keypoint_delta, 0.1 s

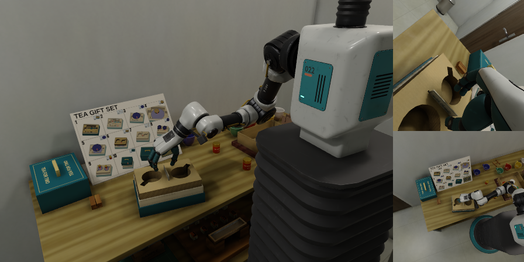R -133 538 843, -17 96 21, -89 -6 -46, 49, tips 15 15 125, 23 79 126, 7 78 126, -10 41 66, -22 40 59. Base. Camera 673, -1 43 90, 100 3 0

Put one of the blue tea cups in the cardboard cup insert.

R462487529547502519463500480t500476499i500523500m500525499r500500500l501499501 B500500500
